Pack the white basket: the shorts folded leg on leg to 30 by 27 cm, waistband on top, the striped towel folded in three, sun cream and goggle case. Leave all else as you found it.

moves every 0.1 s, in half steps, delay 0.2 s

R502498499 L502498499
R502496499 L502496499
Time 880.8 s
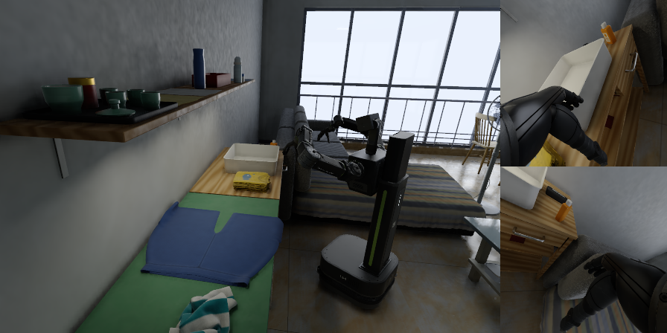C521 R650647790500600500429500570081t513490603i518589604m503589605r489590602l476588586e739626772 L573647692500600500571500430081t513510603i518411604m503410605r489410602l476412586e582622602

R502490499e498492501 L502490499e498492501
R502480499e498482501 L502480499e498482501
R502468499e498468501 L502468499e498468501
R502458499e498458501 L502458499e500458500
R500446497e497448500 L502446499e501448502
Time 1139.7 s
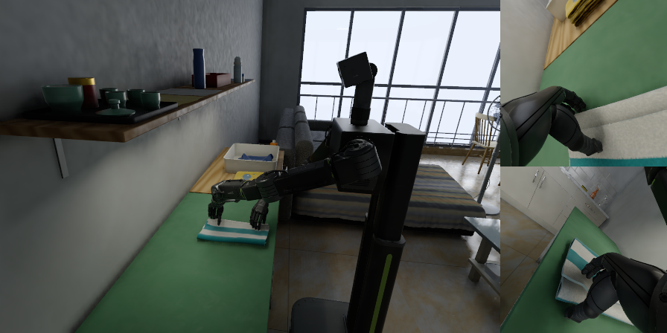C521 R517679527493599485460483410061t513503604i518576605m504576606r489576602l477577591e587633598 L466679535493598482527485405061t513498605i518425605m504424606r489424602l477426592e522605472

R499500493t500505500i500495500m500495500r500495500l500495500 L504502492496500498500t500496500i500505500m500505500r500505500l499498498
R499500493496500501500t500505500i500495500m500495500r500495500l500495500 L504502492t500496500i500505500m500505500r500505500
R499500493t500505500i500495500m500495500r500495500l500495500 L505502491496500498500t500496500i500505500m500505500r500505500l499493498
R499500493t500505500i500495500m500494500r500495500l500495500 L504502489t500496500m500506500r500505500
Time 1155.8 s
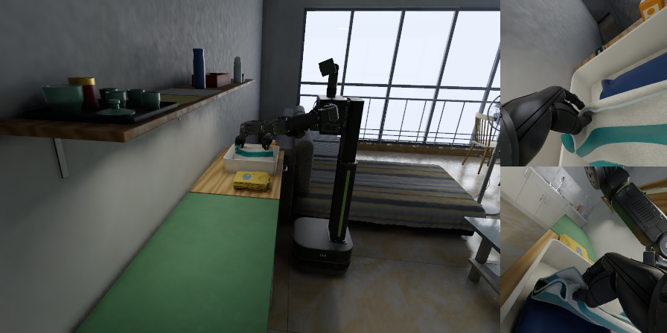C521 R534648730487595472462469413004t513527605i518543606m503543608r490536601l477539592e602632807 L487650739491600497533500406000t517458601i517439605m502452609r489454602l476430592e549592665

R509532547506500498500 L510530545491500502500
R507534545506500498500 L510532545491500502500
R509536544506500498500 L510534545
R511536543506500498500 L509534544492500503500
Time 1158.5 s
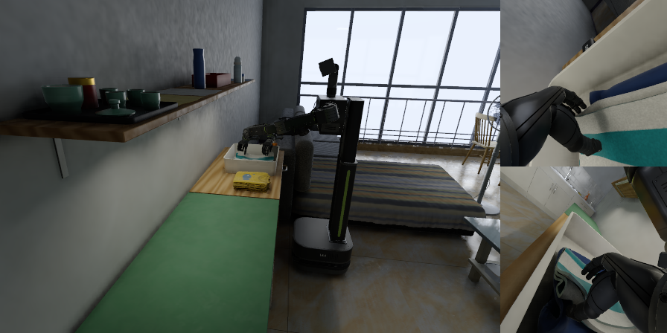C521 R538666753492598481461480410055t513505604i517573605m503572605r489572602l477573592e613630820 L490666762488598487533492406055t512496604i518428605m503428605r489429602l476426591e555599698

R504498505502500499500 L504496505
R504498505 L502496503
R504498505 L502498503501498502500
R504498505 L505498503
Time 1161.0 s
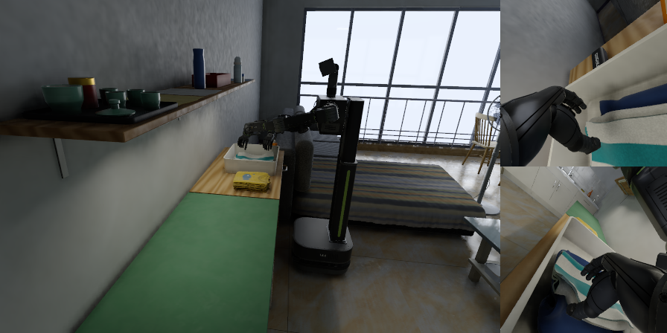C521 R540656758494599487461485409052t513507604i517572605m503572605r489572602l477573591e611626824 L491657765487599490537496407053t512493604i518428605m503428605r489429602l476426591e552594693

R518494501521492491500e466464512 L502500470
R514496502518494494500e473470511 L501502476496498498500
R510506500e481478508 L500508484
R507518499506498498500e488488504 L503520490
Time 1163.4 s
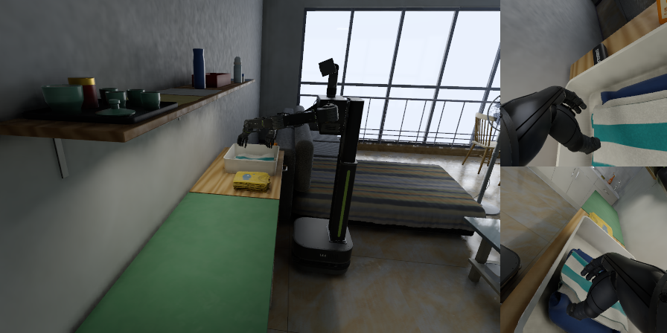C521 R545650759502600506467507406052t513507604i517572605m503572605r489572602l477573591e602615829 L491652758489598484539490408053t512493604i518428605m503428605r489429602l476426591e549590687

R503490500498500501500t500497500i500503500m500503500r500503500l500501500 L509482488503498500500
R502478503496502501500 L510464477506498501500
R502462506494502502500 L516438459511496501500
R502452509492504503500 L520420444514496502500
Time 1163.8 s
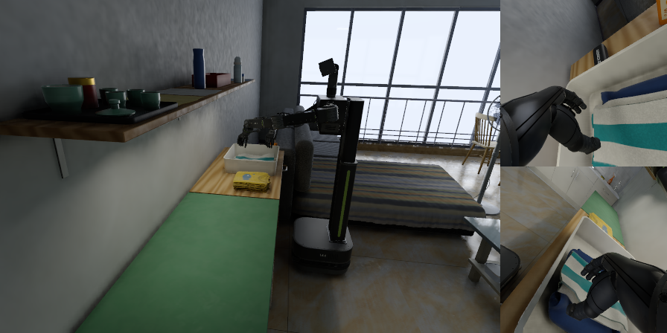C521 R545650759502600506467507406053t513506604i517572606m503572605r489573603l477574591e602615829 L491651758490598485539490409053t512493604i518428605m503428605r489429602l476426591e549589686

R503450513491506505500 L526420426517494502500
R504452515490506503500 L531428410518494501500
R505460516490506503500 L536444398517494499500e513474365
R505468516492504503500 L539454388514494499500
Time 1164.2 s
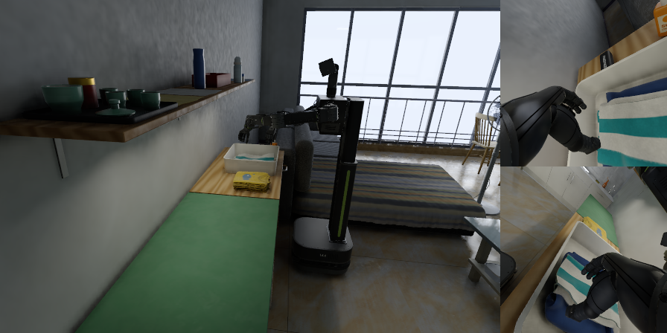C521 R545643761500600502465502406058t513504604i517575605m503574605r489575602l477574591e604613831 L494640749488599492542497409053t512493604i518428605m503428605r489429602l476426591e547584672

R504474518494504502500 L543464380512492499500
R504478518494504502500 L545472373512492499500
R504480518494504502500 L547476366510494497500
R504484518 L549478362509494498500
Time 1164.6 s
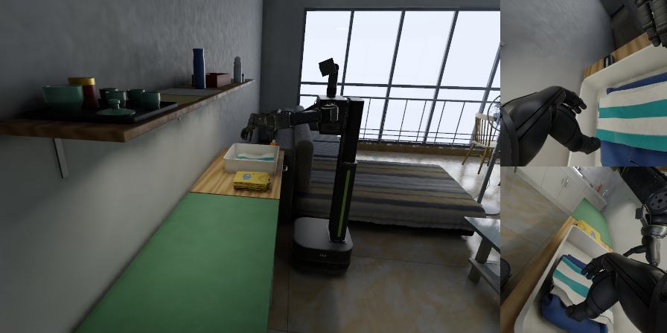C521 R545638763499600497463497407058t513504604i517575605m503574605r489575602l477574591e606611834 L499633733488599499545505411053t512493604i518428605m503428605r489429602l476426591e550581650

R504486518496502501500 L551482358509494498500
R505486519497502502500 L553486357509494498500e590486378
R505488519496504501500 L553490357509494498500
R505490519497504502500 L552492360509494498500
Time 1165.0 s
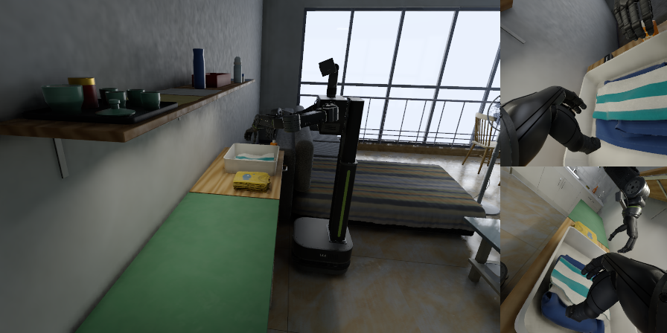C521 R545636766498600495461494408058t513504604i517575605m503574605r489575602l477574591e609609836 L505630715488599504548509413053t512493604i518428605m503428605r489429602l476426591e560580629

R503490520496504501500 L554494361509494498500
R505490519495504504500 L553496364509494498500
R505492519 L553498367508494501500
R505492519497504502500 L554500368508494501500
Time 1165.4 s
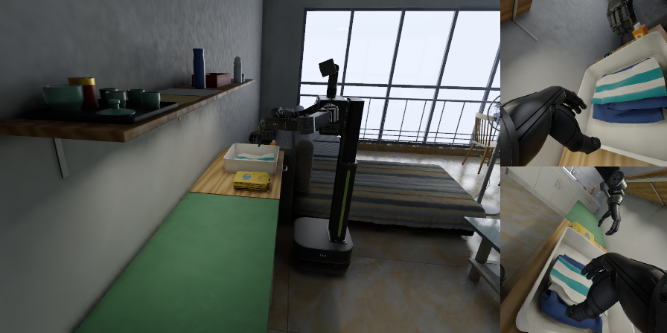C521 R546634769497600492460492409058t513504604i517575605m503574605r489575602l477574591e611609838 L514628690488599509551514415053t512493604i518428605m503428605r489429602l476426591e576578612

R503494520496504501500 L554500368508494501500
R505494522496504501500 L554500368510494500500
R505494522496504501500 L556500367510494500500
R505494522497504502500 L555500370508494501500
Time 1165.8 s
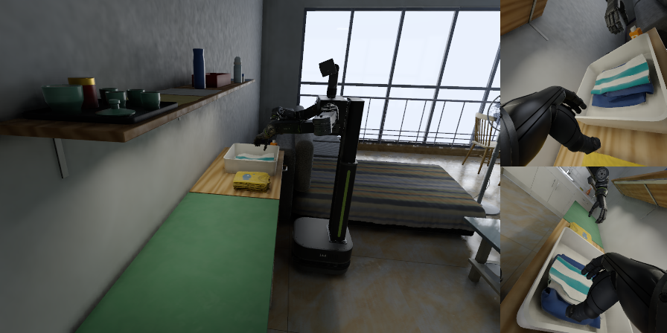C521 R546633771495599491458489410058t513504604i517575605m503574605r489575602l477574591e614608840 L521628673487598513553518417053t512493604i518428605m503428605r489429602l476426591e595577601

R505496519 L553500377508494501500
R504498518497502502500 L551500386507496502500
R504498515498502501500 L543500405507496502500
R503498513498502501500 L532498427
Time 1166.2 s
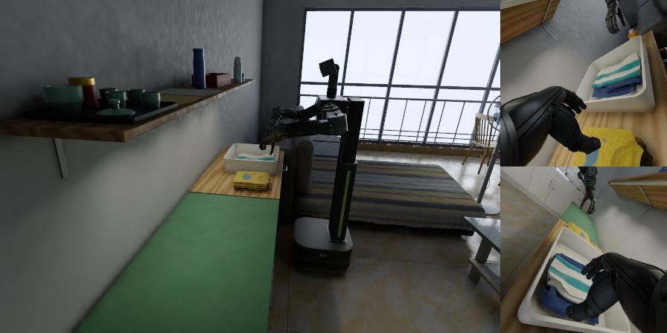C521 R546632775494599488456487411058t513504604i517575605m503574605r489575602l477574591e617606842 L530628651486597518556523420053t512493604i518428605m503428605r489429602l476426591e612573596

L521498456503498500500
hold
hold
hold
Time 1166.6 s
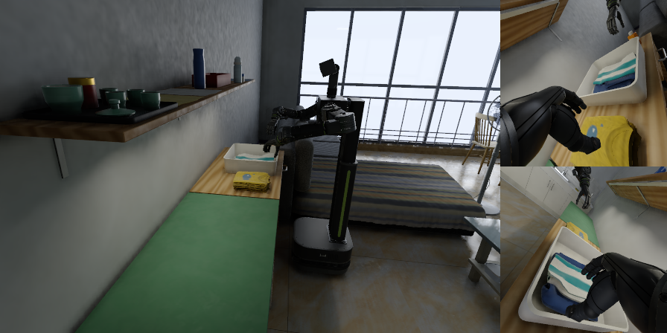C521 R546632776494599488456486411058t513504604i517575605m503574605r489575602l477574591e618606843 L535628640484597520557526422053t512493604i518428605m503428605r489429602l476426591e622572595

L503500500
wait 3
R502500503
L502500503
hold
hold
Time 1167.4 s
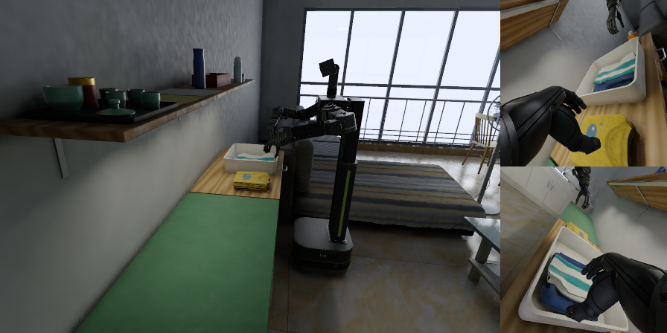C521 R546632777494599488456486411058t513504604i517575605m503574605r489575602l477574591e618606843 L535628639485597520557525422053t512493604i518428605m503428605r489429602l476426591e623572595

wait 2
R503498500
R503496498496498501500e502492503
R507490492491494505500e505490503
R509484485485488507500e507490505
R510474477477482513500e507490505
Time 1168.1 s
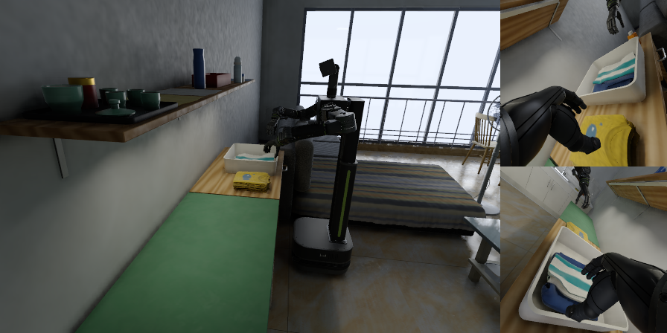C521 R547632777494599487456486411058t513504604i517575605m503574605r489575602l477574591e619605843 L535629639485597520557525422053t512493604i518428605m503428605r489429602l476426591e623572595

R511464471470478516500e509494505
R508452468462478522500e513492507
R504440469454480529500e517492509
R496428472449486535500e519488511
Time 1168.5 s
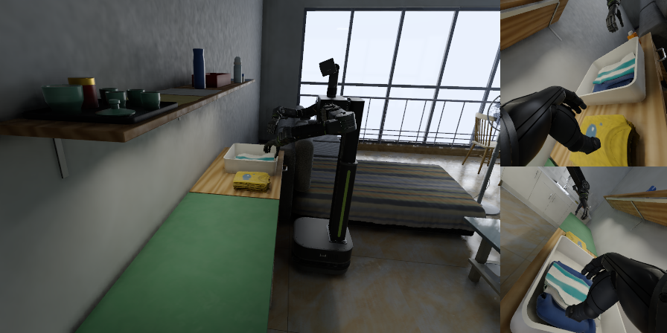C521 R547629773490597477464475410058t513504604i517575605m503574605r489575602l477574591e620604844 L535629639485597520557525422053t512493604i518428605m503428605r489429602l476426591e622571595

R486416483444494542500e521488511
R473408495442506546500e523484513
R457406513443520547500e523482513
R442410536448536544500e526480513
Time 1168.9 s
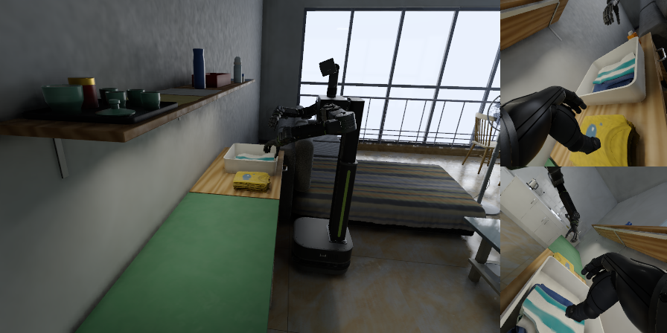C521 R547618768477585452479448417058t513504604i517575605m503574605r489575602l477574591e622602845 L535629639485597520557525422053t512493604i518428605m503428605r489429602l476426591e622571595

R429420561457552539500e526478513 Le500506500
R420440586466566532500e528478513
R417466608480576520500e528476513
R420498624494582505500e530476512
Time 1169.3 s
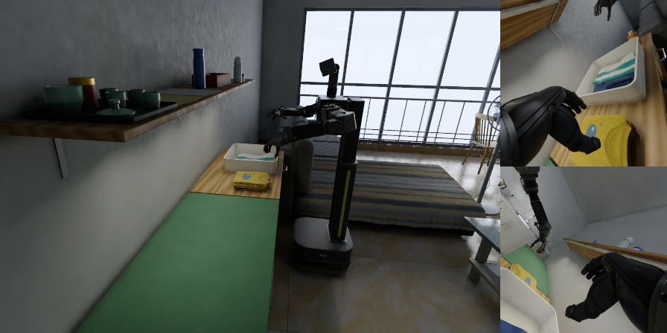C521 R540605769456563437485425436058t513504604i517575605m503574605r489575602l477574591e626599848 L535628639485597520557525422053t512493604i518428605m503428605r489429602l476426591e622571595

R433532634509580488500e529476511
R452564637522574473500e527474509
R477590630532562457500e529474511
R505606616538548448500e525472509
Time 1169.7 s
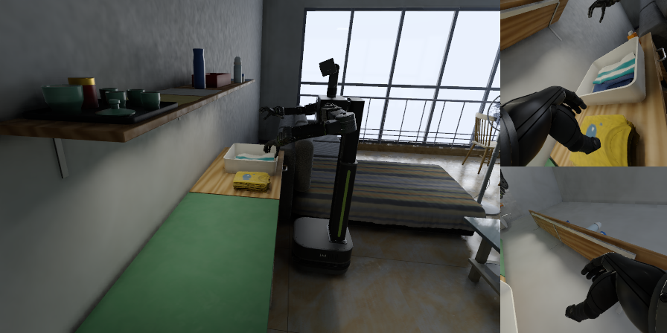C521 R524600789426552457468417454058t513504604i517575605m503574605r489575602l477574591e631594850 L535628639485597520557525422053t512493604i518428605m503428605r489429602l476426591e623572595

R533614596539530436500e525472509
R557614572536512433500e523472507
R575602553531496432500e523472507
R587586533523484436500
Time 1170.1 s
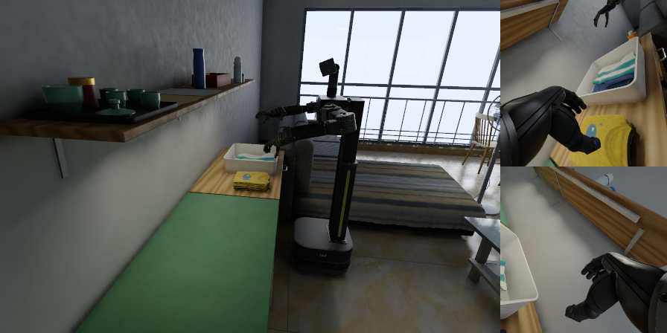C521 R522615809433574490437437455058t513504604i517575605m503574605r489575602l477574591e635590851 L535628639485597520557525422053t512493604i518428605m503428605r489429602l476426591e623572595

R592568517517474441500
R592548501508468448500
R586530493501464456500
R579516487494466464500
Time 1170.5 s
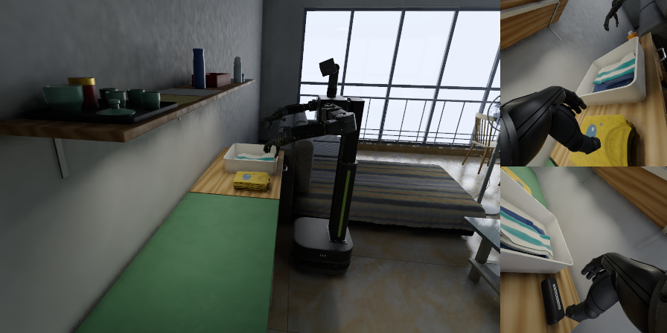C521 R535631816463593500422469445058t513504604i517575605m503574605r489575602l477574591e639585852 L535628639485597520557525422053t512493604i518428605m503428605r489429602l476426591e623572595

R567506485493468472500
R556500487491472479500
R541496491492478486500
R528494493493486491500
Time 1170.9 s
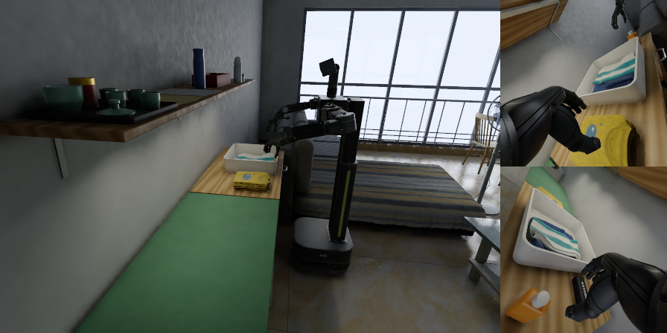C521 R548635814483598495429484432058t513504604i517575605m503574605r489575602l477574591e641582853 L535628639485597520557525422053t512493604i518428605m503428605r489429602l476426591e623572595

hold
R508498497498496497500
hold
hold
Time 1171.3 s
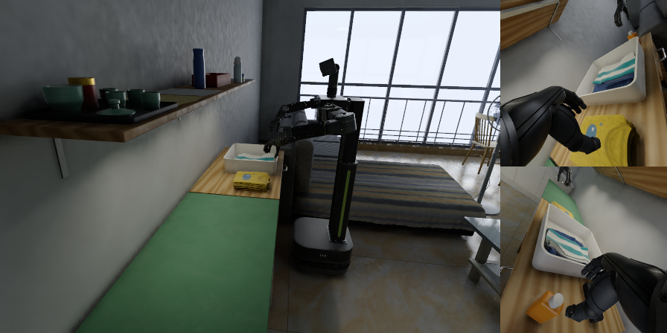C521 R554635813490599490435486426058t513504604i517575605m503574605r489575602l477574591e642580853 L535628639485597520557525422053t512493604i518428605m503428605r489429602l476426591e623572595

hold
R502510499502500499500
R499524496503500498500
R498550491506500495500
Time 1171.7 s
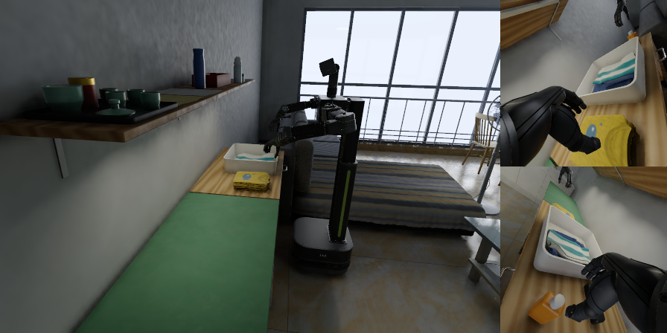C521 R554635813491599489435486425058t513504604i517575605m503574605r489575602l477574591e642581853 L535628639485597520557525422053t512493604i518428605m503428605r489429602l476426591e623572595

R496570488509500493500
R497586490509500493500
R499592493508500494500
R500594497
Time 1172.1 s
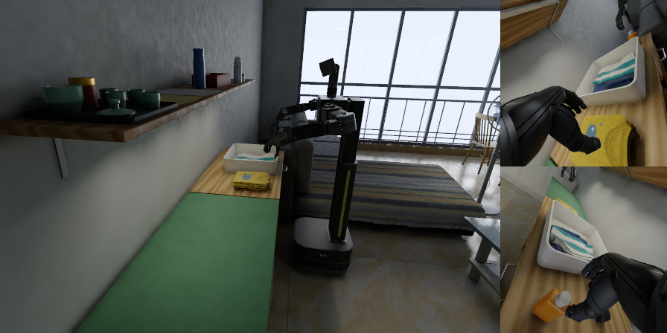C521 R554642812494600493435490425058t513504604i517575605m503574605r489575602l477574591e640584852 L535628639485597520557525422053t512493604i518428605m503428605r489429602l476426591e623572595

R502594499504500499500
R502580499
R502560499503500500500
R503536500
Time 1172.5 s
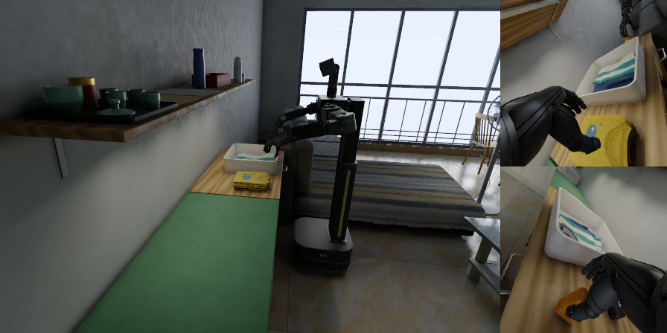C521 R553657811496600495435494424058t513504604i517575605m503574605r489575602l477574591e637592851 L535628639485597520557525422053t512493604i518428605m503428605r489429602l476426591e623572595

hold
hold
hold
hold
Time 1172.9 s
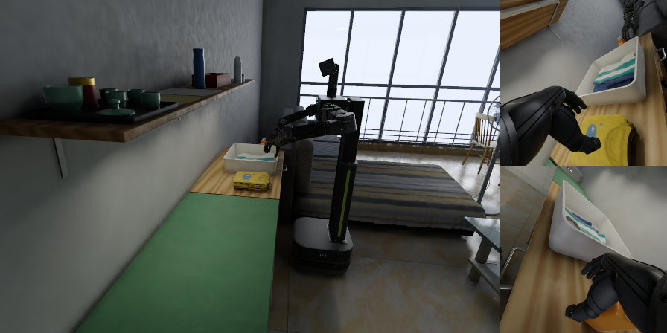C521 R553663811496600496435495424058t513504604i517575605m503574605r489575602l477574591e636596850 L535628639485597520557525422053t512493604i518428605m503428605r489429602l476426591e623572595

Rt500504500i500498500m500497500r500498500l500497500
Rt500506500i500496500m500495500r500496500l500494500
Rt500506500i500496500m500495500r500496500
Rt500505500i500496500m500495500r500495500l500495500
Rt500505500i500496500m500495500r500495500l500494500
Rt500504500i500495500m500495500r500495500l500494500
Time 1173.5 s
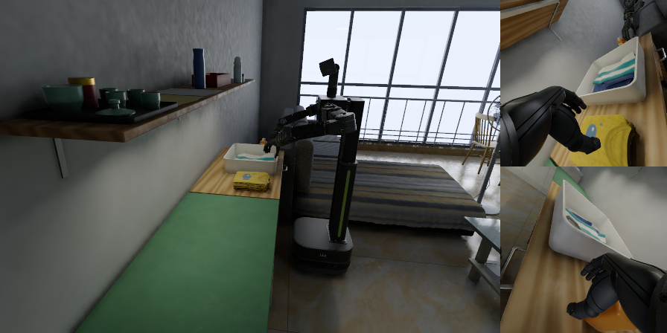C521 R553663811496600496435495424049t513509604i517571605m503570605r489572602l477569592e636596850 L535628639485597520557525422053t512493604i518428605m503428605r489429602l476426591e623572595

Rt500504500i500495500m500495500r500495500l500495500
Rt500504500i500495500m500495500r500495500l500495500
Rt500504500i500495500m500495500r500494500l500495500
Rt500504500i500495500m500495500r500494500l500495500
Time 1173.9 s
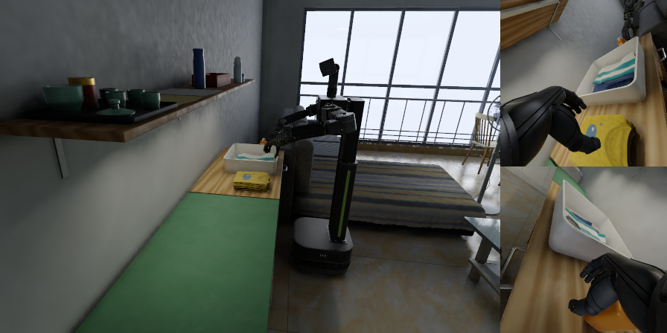C521 R553663811496600496435495424040t513513604i517567605m503565605r489567602l477563592e636596850 L535628639485597520557525422053t512493604i518428605m503428605r489429602l476426591e623572595

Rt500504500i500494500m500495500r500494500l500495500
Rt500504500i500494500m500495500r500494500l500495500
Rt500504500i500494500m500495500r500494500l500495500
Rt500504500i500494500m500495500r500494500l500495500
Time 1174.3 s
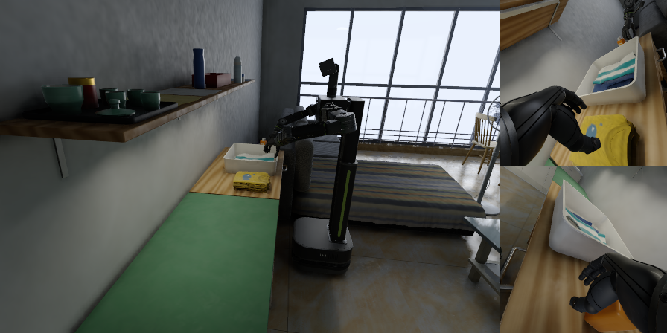C521 R553663811496600496435495424029t513518604i517561606m503559605r489560603l477557592e636596850 L535628639485597520557525422053t512493604i518428605m503428605r489429602l476426591e623572595

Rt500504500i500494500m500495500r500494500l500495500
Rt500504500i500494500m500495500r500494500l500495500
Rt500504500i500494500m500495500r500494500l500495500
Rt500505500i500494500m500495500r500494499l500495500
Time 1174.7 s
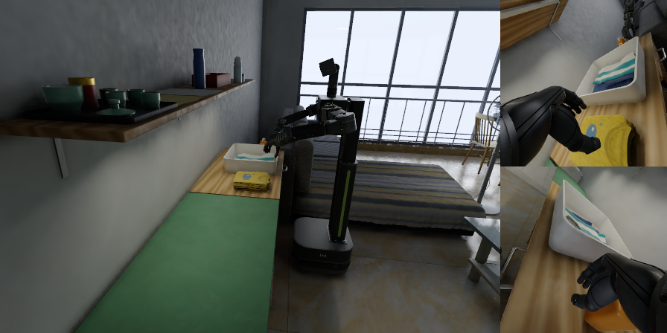C521 R553663811496600496435495424017t513523604i517552606m503552605r489552603l476550592e636596850 L535628639485597520557525422053t512493604i518428605m503428605r489429602l476426591e623572595

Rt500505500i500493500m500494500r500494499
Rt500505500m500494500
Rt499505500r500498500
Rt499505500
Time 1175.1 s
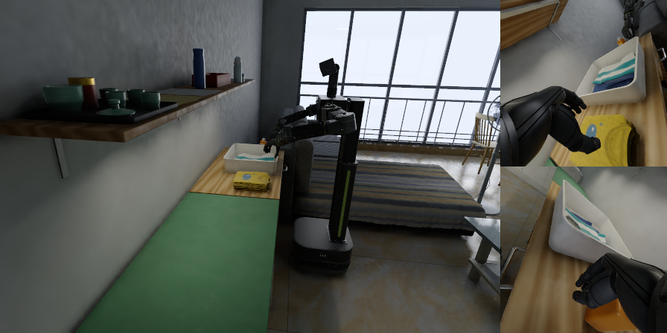C521 R553663811496600496435495424005t513528605i517545606m503546606r489544602l476544592e636596850 L535628639485597520557525422053t512493604i518428605m503428605r489429602l476426591e623572595

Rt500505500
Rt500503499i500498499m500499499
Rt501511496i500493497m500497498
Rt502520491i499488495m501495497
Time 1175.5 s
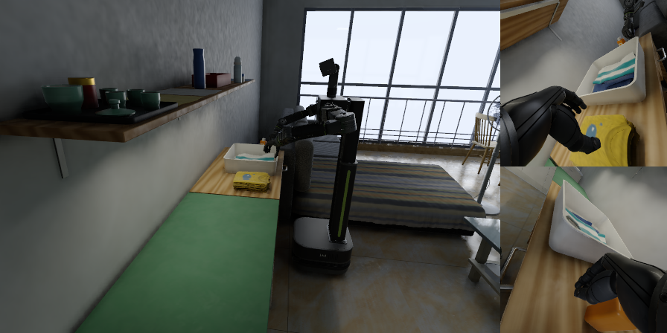C521 R553663811496600496435495424000t512533605i517543606m503542606r489542602l476544592e636596850 L535628639485597520557525422053t512493604i518428605m503428605r489429602l476426591e623572595

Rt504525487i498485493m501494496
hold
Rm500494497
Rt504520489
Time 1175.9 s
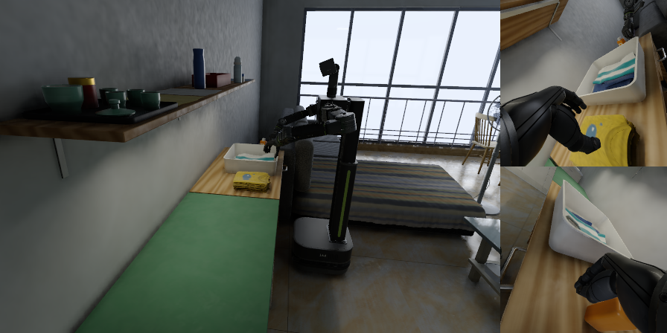C521 R553663811496600496435495424000t512538603i518542605m504541604r489542602l476544592e636596850 L535628639485597520557525422053t512493604i518428605m503428605r489429602l476426591e623572595

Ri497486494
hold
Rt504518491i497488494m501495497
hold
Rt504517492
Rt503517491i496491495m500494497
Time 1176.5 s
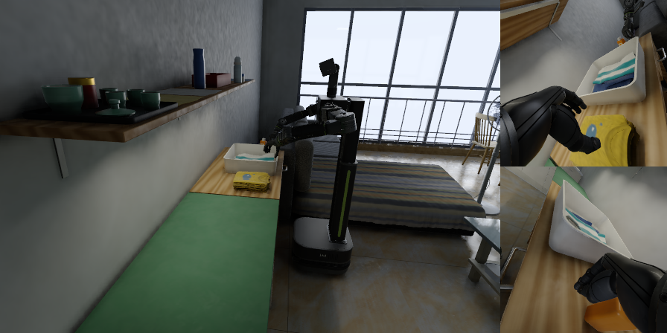C521 R553663811496600496435495424000t511540602i519540605m503541605r489542602l476544592e636596850 L535628639485597520557525422053t512493604i518428605m503428605r489429602l476426591e623572595

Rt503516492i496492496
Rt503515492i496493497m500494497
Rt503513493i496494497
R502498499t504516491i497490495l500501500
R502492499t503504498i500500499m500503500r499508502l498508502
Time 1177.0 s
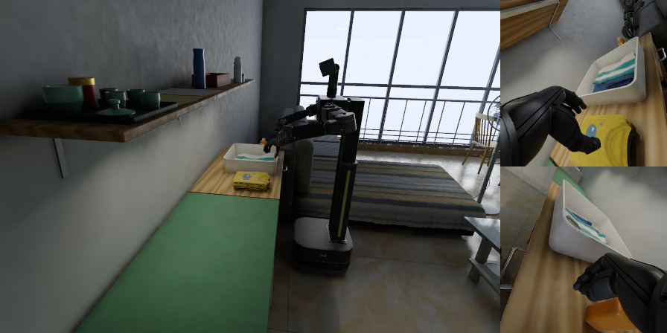C521 R553663811496600496435495424000t512543601i519539604m503541605r489542602l476544592e636596850 L535628639485597520557525422053t512493604i518428605m503428605r489429602l476426591e623572595

R502484499t502480504i502521503m499518502r499523502l498521502
R501472502t501462503i501533502m499534501r499531500l500528500
R500462503t501460503i500529501m499529500r500524499l502520499
R500456503t500475500i498520498m501517498r502513498l502512498
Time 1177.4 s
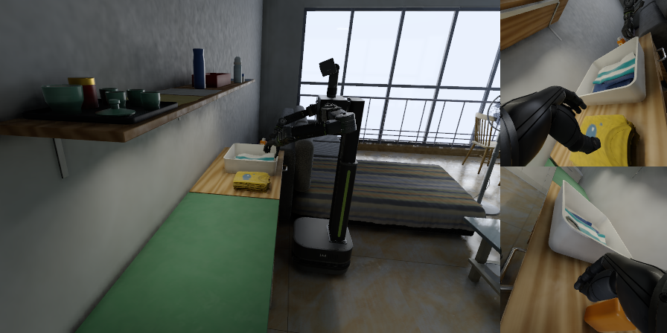C521 R553663811496600496435495424000t512543601i519540604m503543605r489546603l475548593e636596850 L535628639485597520557525422053t512493604i518428605m503428605r489429602l476426591e623572595

R497452502m501506499r501506499l502507498
R495452504
R492454506r500501500
R489456511
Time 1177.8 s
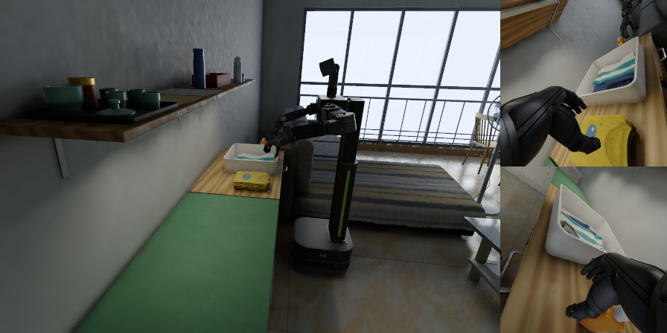C521 R553656811496600496435495424058t512504605i518574605m503575605r489575602l476575592e636593851 L535628639485597520557525422053t512493604i518428605m503428605r489429602l476426591e623572595

R482456516
R475460523498500501500
R468462528
R464468528
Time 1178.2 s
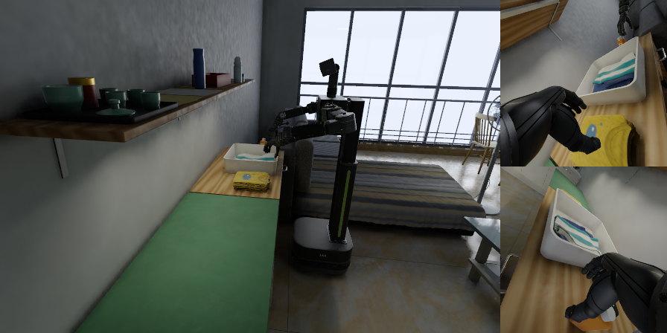C521 R551650813496600496435495424060t512503604i518575605m503576605r489576602l477577591e636591851 L535628639485597520557525422053t512493604i518428605m503428605r489429602l476426591e623572595

R462474530498502501500
R461484528
R460492527e465514492
R459498525
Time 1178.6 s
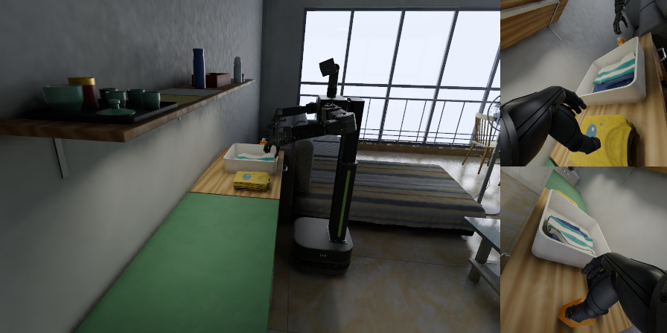C521 R546645816496600495435494424060t512503604i518575605m503576605r489576602l477577591e633592850 L535628639485597520557525422053t512493604i518428605m503428605r489429602l476426591e623572595

R457502523
R459506522
R463510521
R470510516
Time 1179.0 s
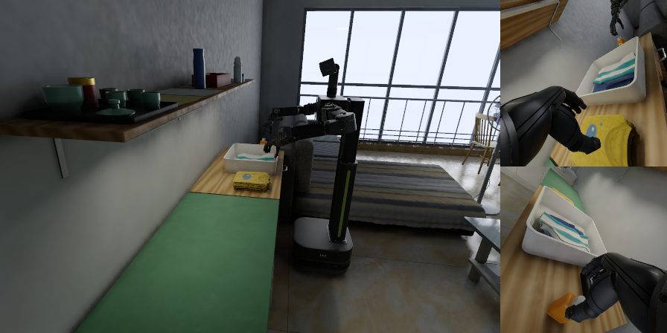C521 R539644821496600495434493425060t512503604i518575605m503576605r489576602l477577591e627595849 L535628639485597520557525422053t512493604i518428605m503428605r489429602l476426591e623572595

R477510513
R486506508
hold
hold
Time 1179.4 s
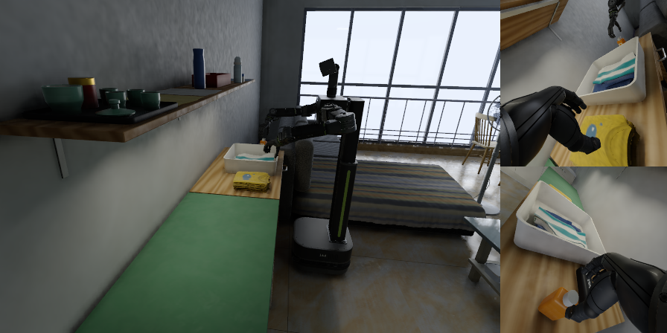C521 R534645824496600495434493425060t512503604i518575605m503576605r489576602l477577591e622598847 L535629639485597520557525422053t512493604i518428605m503428605r489429602l476426591e623572595

hold
hold
R500506500
R500514500
R502530499
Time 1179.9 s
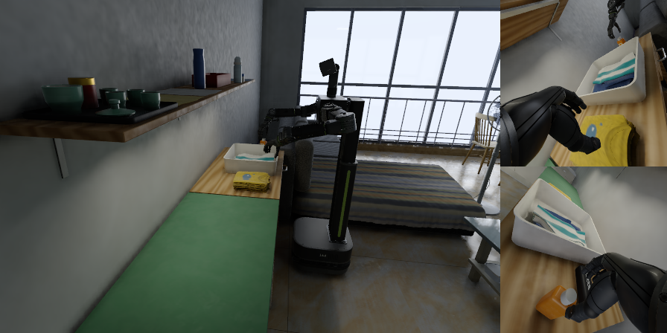C521 R532646824496600495434493425060t512503604i518575605m503576605r489576602l477577591e621598847 L535628639485597520557525422053t512493604i518428605m503428605r489429602l476426591e623572595

R503542500
R503552500502500499500
R503556500
R503556500
